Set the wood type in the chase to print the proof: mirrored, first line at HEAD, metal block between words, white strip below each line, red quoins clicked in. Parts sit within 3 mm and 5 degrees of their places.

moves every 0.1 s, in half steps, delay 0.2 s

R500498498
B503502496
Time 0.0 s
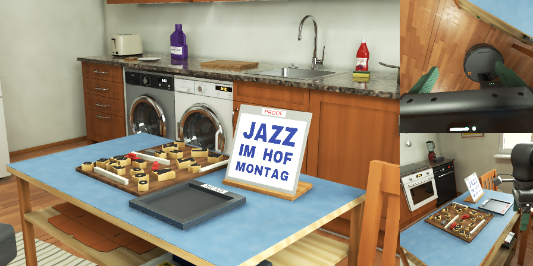C515 R334558599500600500596500474110e347471512

B510506485
B521512470
R501502504 B531518456
B540523445
B547526436
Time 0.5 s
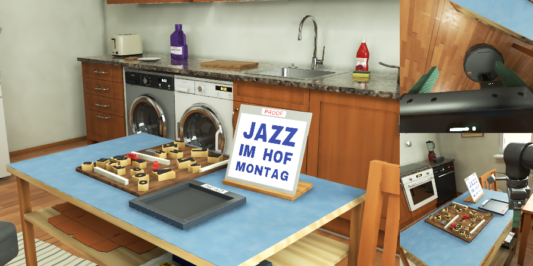C515 R340557606500600500595500468110e348471517

B551528429
B552528426
B552528427
B549526431
B544524438
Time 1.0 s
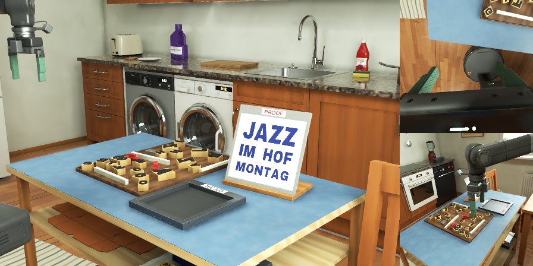C515 R368558634500600500584500445110e353471544

B536520449
B528516461
B517510475
B507505489
hold
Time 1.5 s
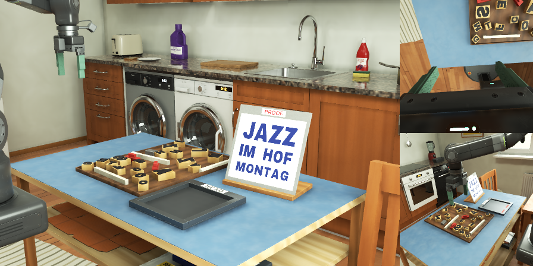C515 R394558651500600499572500430110e363471567

hold
hold
hold
hold
hold
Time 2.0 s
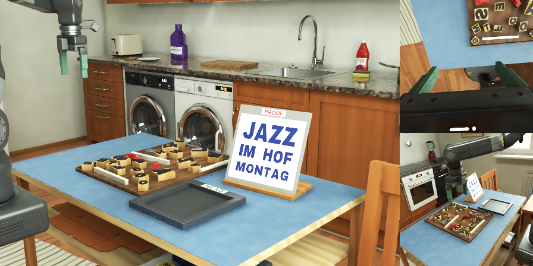C515 R395558651500600500571500430110e364471569

R508504500500496500500
R520512503500494500460
R537524509500490500460
R552534513500486500460
R568542517500484500464
R579550522500484500500
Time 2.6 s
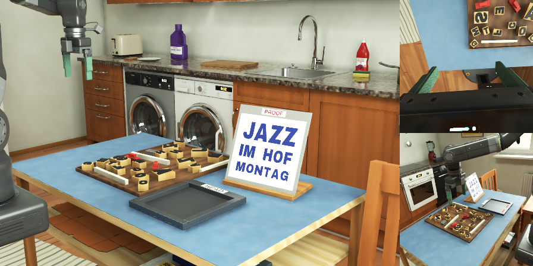C515 R400560652500600500574500433104e366471572

R585554523500484500500
R589556524500484498500
R591556523502484499500
R591556523502484499500
R589556522500484500500
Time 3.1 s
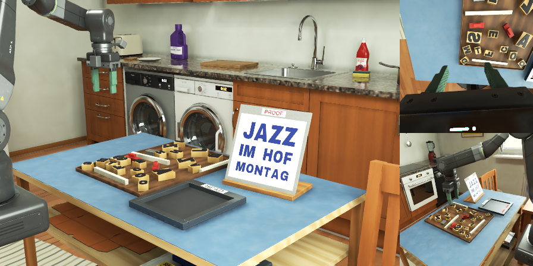C515 R421574658500600499583500445068e376478587

R589556524500484498500
R589558522500484498500
R589556522500484498500
R589556524500484500500
R589556524502482500500
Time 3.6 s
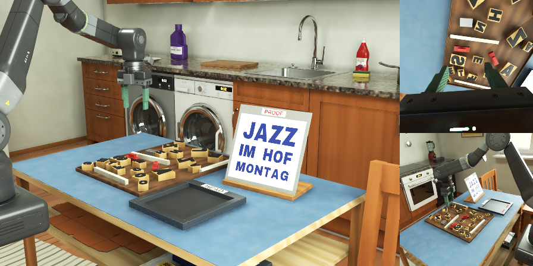C515 R445590665500600499591500458068e391489602

R589556522502484499500
R589556522500484498500
R589556524500484498500
R589556524500484498500
R585554523502484499500
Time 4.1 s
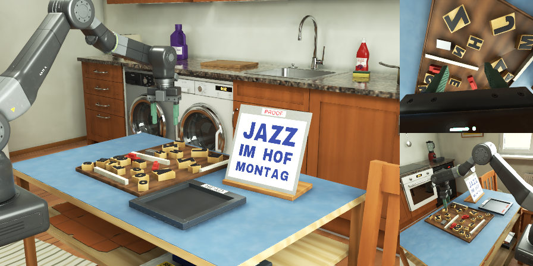C515 R469605671500600499596500473068e408508613

R581552522502484500500
R569544519500484500500
R556536514500486498500
R539522510500488498500
R524514504500492498500
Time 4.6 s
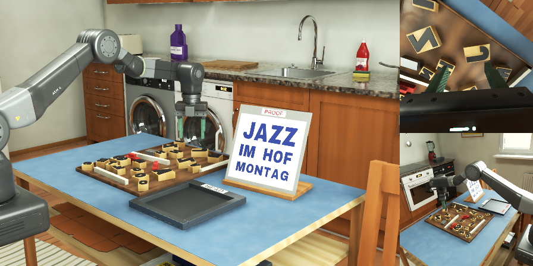C515 R492620677499600499599501487068e423533621

R510506502
R502500500
hold
R499498498
R499502498
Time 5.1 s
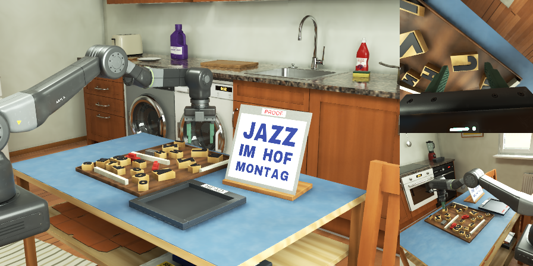C515 R498623679500600500600500493068e427543623

R497516497
R495532497502502500500
R495532497
R497524497
R499514498500500500500
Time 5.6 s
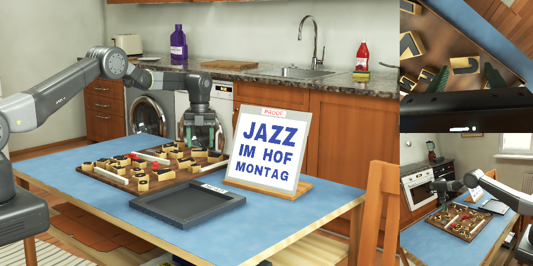C515 R497628679500600500600500493068e427543623

R499508498500500500486
hold
R498500500
hold
R498498500
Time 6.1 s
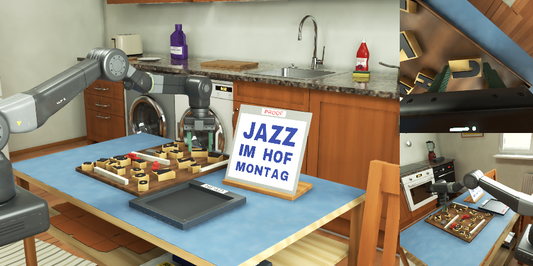C515 R497631678500600500600500493059e428545623

R499492498
R499484498500500500495
R499472498
R499464498500502500500
R498466491500508500500
R496474483500518500500
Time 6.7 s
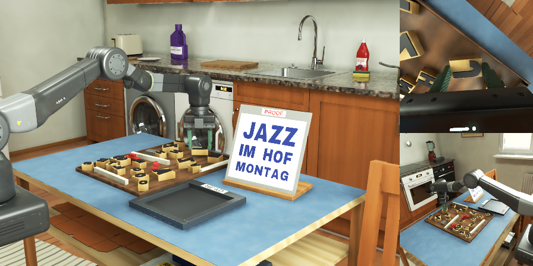C515 R497629679500600500600500492059e427543623

R491482469500530500500
R490484456500540500500
R490486442500544500500
R490488434500546500500
R492490426500548502500
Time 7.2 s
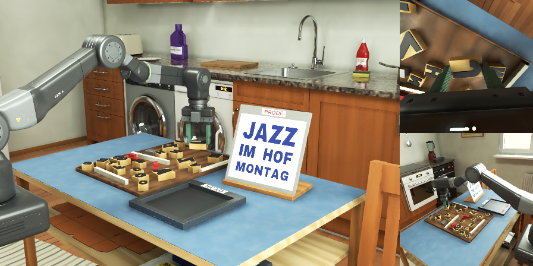C515 R496623674500600500597500476059e426533619

R493490420500548502500
R496490417500548500500
R499492415500548500500
R501494416500548500500
R503494414498548500500
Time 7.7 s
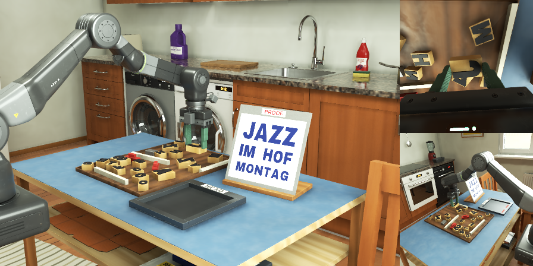C515 R494620653500600501575500433059e425518608

R506494411498548500500
R508496409500548502500
R511498406500548500500
R514500404500548500500
R516500405500548500500
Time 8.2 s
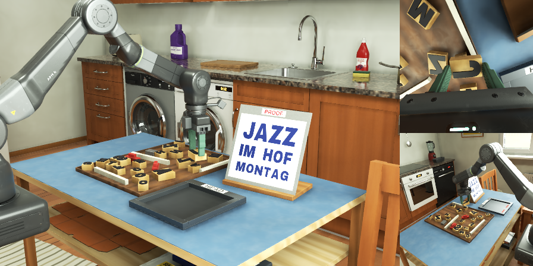C515 R495619630500600500538500407059e426508596

R518502403500548500500
R521502400498546500500
R522504396498546500500
R526504395500548500500
R528506396500548500500
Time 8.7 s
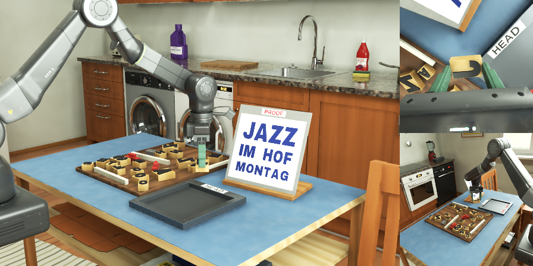C515 R500620604500600500494500400059e430503584

R530506398500548500500
R529506402498548500500
R526504414498546500500
R522504429500542500500
R517502451500532500500
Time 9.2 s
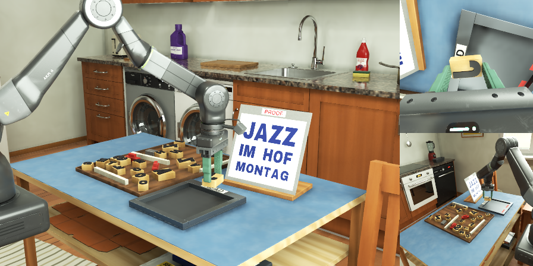C515 R508622576500600500451500413059e436504570

R510500468500522500500
R503498486498512500500
R499498496
hold
hold
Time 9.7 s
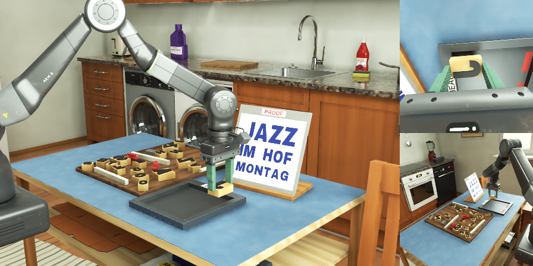C515 R512623564499600500430500429059e440506564

hold
hold
R494496499
R494496499500500498500
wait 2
R500508502
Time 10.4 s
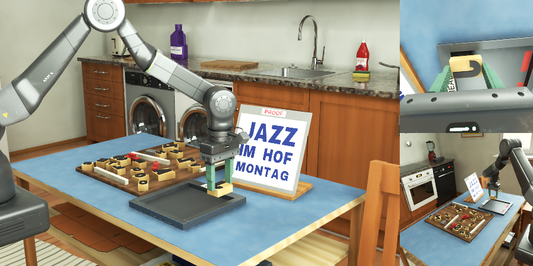C515 R511623564499600500430499429059e439505564

R500520502
R500526500
R500524498
R500520498
R500516498
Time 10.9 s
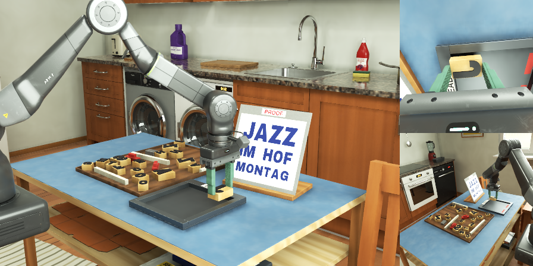C515 R512626564500600500430500429059e441507564

R500512498
R501506496500500500510
R499500498500500500504
hold
hold
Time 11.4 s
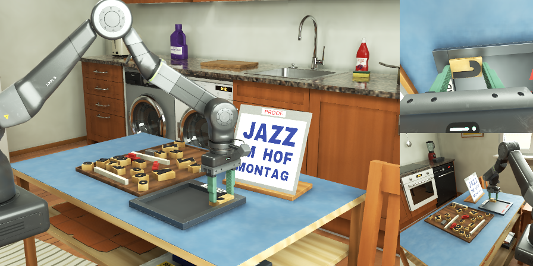C515 R512631564500600500430500429059e443510564

R498498500
hold
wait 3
R498490500
R498482500
R498472500
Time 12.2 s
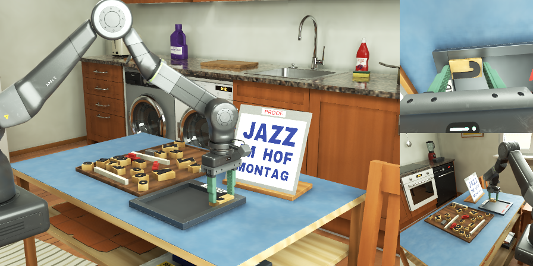C515 R512631563500600500430500429063e443510564

R498470501
R492476508500502500500
R483486518500504500505
R471490532500506500500
R460488546500508500500
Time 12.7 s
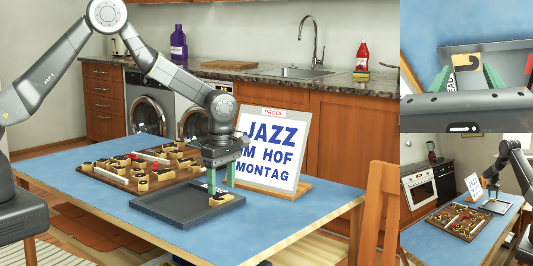C515 R512625564500600500429500429063e441507564

R448486559500508500500
R442488568500508500500
R436488575500508500500
R433490578500510500500
R433494578502510500500
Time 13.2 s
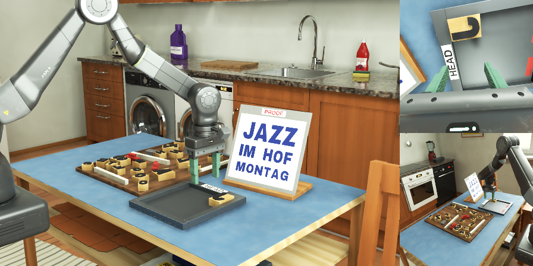C515 R500622579500600500425500434068e433501571

R433498578502508500500
R433502578500508500500
R433504578500508500500
R435508577500508500500
R439508571502508500500
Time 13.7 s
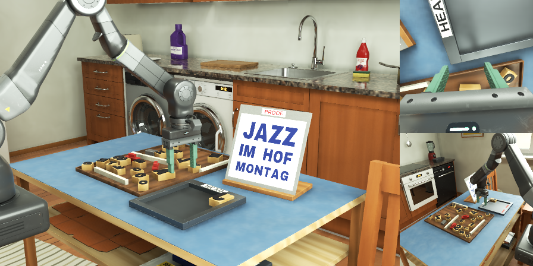C515 R483622600500600500419500441068e423496581

R447508563502508500500
R457508549500508500500
R471506534500506500500
R482502522502504500500
R491500510
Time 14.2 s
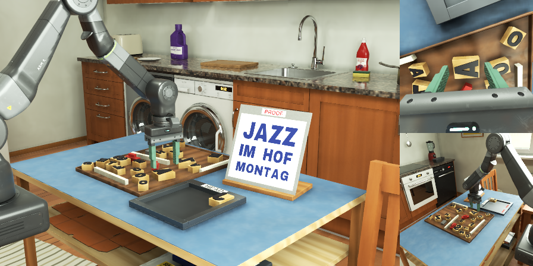C515 R469625617500600500415500447068e415495591

R495500503500502500500
hold
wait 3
R500498498
hold
R500498498
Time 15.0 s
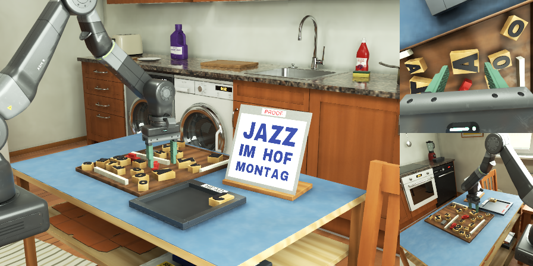C515 R468625619500600500414500449068e414496593

hold
hold
hold
R500510500
R500522500
R500526500
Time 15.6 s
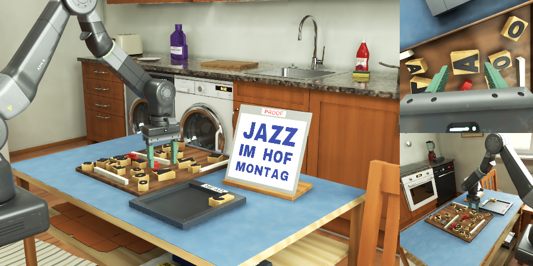C515 R468625619500600500414500449068e414496593

R498522500
R498514500
R498508500
R498504500
hold
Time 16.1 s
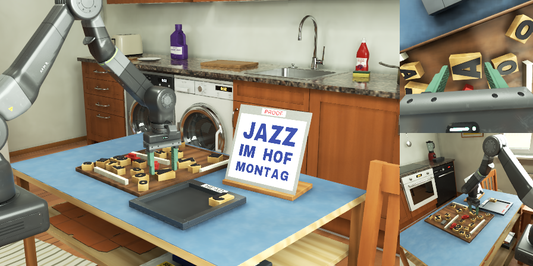C515 R468631619500600500414500449068e416499595

hold
R498498500500500500486
hold
hold
hold
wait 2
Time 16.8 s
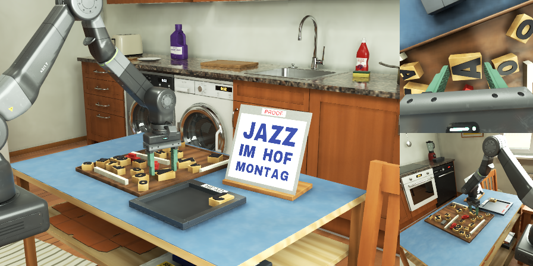C515 R468631620500600500414500449059e417499596

R500496498
R500488498
R498478500
R498468500
R501466494500498500500
R508470485500496500500
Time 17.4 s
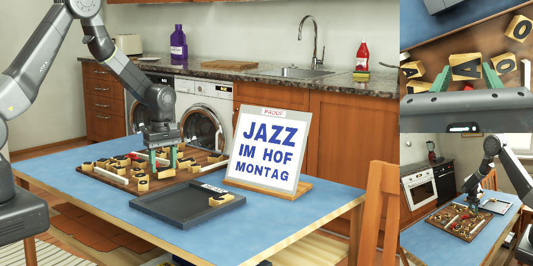C515 R468628620500600500414500449059e416498595

R519478474500496500500
R528480462500494500500
R538482446500492500500
R548484434500490500500
R555486427500490500500
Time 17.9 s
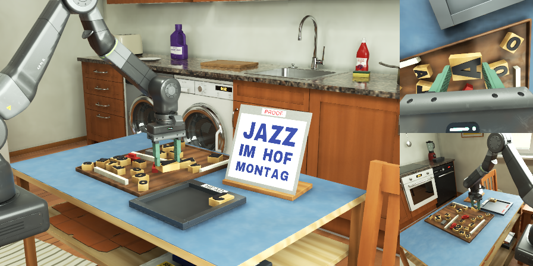C515 R472622614500600500416500446059e415495589

R559490422500490500500
R559496420500490498500
R559500420499490498500
R557504421498490500500
R556508425500490500500
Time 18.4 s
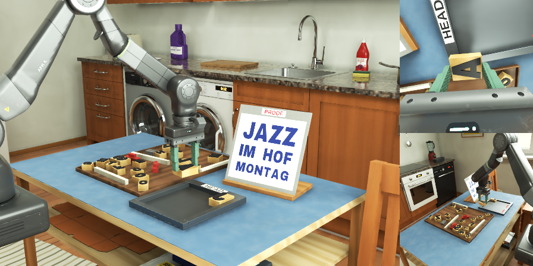C515 R488620593500600501422500437059e423495579

R550510432500490500500
R541510442498490500500
R530508456499492498500
R519504472500494498500
R510500484
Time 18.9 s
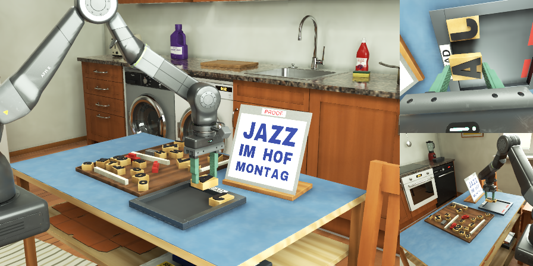C515 R502622575499600500428499430059e433500570

hold
hold
hold
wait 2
R496498501
hold
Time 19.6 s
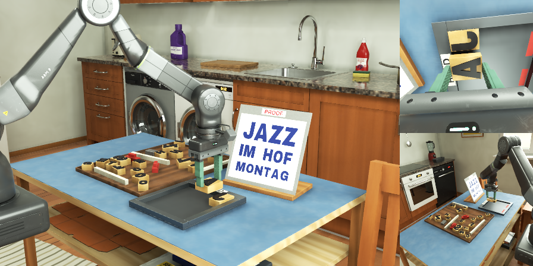C515 R504623572500600500429500429059e435502568

hold
R498498501
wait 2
R498508500
R498518500
R498526500
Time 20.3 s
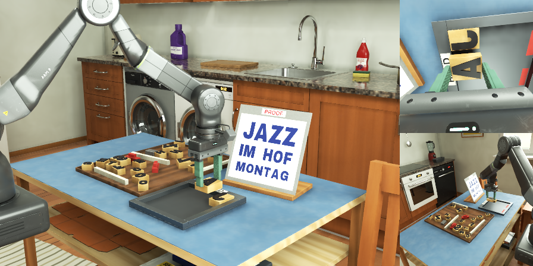C515 R504623572500600500429500429059e435502568

R499524498
R499522498
R500516498
R500510498
R501504496500498500510
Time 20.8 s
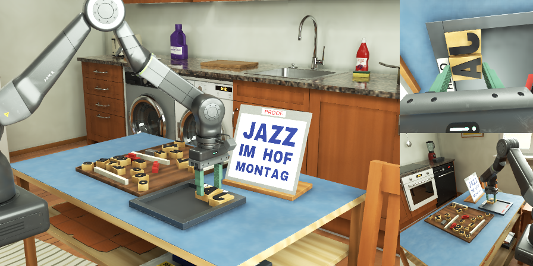C515 R504630572500600500429500429059e438505569

R499502498500498500504
hold
hold
hold
hold
